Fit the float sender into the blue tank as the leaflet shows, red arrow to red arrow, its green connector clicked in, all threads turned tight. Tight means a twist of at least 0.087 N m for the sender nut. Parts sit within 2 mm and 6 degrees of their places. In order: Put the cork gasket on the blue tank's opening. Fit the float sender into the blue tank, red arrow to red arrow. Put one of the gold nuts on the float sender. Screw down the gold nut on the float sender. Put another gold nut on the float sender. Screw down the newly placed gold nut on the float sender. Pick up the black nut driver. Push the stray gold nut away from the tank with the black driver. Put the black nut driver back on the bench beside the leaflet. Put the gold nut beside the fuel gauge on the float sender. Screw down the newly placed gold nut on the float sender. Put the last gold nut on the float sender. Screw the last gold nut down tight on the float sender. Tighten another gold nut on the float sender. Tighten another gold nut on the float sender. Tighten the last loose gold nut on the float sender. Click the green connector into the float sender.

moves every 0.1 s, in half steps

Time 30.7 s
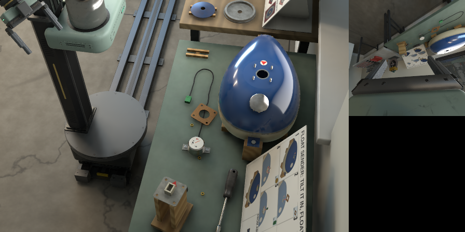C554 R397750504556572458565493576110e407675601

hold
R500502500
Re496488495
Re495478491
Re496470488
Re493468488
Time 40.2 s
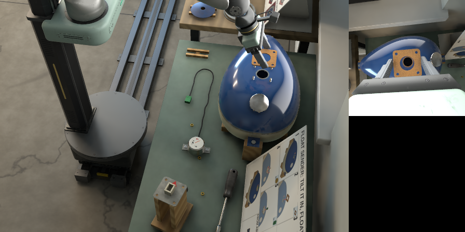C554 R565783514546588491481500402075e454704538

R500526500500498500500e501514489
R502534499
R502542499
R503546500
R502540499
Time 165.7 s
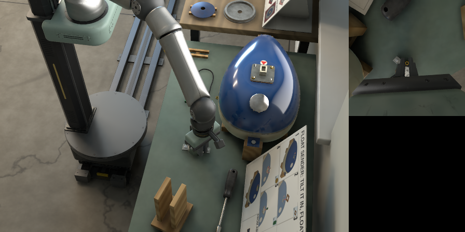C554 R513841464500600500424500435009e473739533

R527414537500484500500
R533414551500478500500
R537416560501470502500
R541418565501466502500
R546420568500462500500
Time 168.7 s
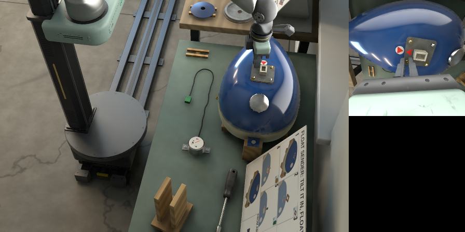C554 R559800523500600500505500400009e484715566

R499502498500520500500
R500502497500540500500
R499502496500564500500
R499502496500582500500
R498502497500588500500
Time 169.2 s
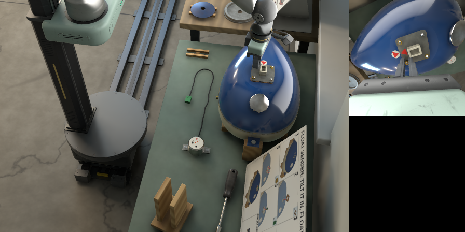C554 R559800522500600500452500412009e486716568

R498502497500590500500
R498502497500590500500
R498502497501588502500
R498502497501580502500
R499502498498570501500
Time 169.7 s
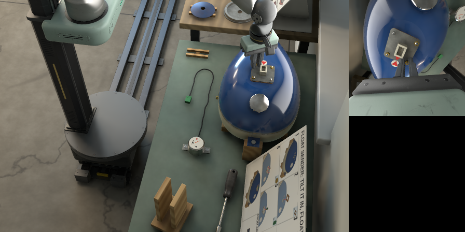C554 R559800521500600501403500475009e487717571

R499502498498550501500
R499502498500528500500
R499502498500514500500
hold
hold
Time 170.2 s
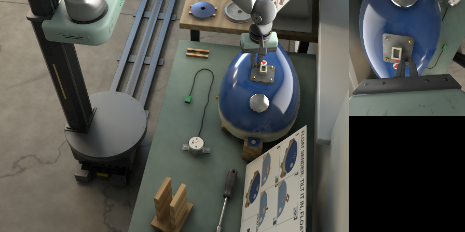C554 R558800521500600501400500495009e488717573

R500502500500502500510
R500502500500500500504
R501500502499470498500e501498504
R502500503499438498500
R502500503500418500500
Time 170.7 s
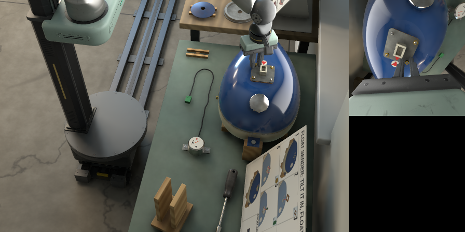C554 R559800522500600500406500465013e488717573

R501500502500410500500
R498500501500406500500
R498500504500404500500
R498500501500404500500
R498500501500402500500
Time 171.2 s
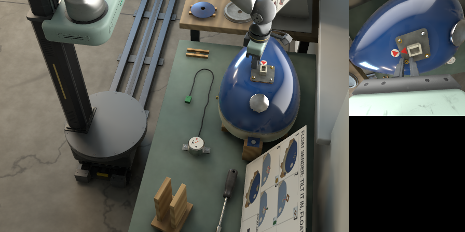C554 R558800522500600500471500404013e485715568

R500500500500400500500
R500500500500400500500
R500500500500400500500
R500500500500402500500
R500500500500402500500
